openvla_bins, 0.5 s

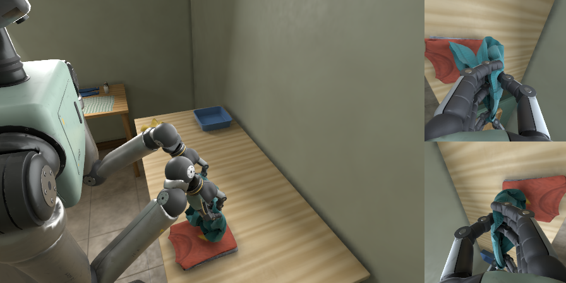R 14 216 788, 42 60 68, -84 54 4, 0, tips 0 -6 143, 23 2 144, 0 12 148, -23 4 144. L -42 135 906, 45 66 60, 82 -57 2, 3, tips 0 10 146, 23 3 144, 0 -11 150, -23 -1 147. Base. Camera 897, 0 -82 -57

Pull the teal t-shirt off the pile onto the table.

128 128 128 128 128 128 0 128 128 128 128 128 128 128 128 128 128 128 128 128 128 128 128 128 128 0 128 128 128 128 128 128 128 128 128 128 128 128 128 128 128
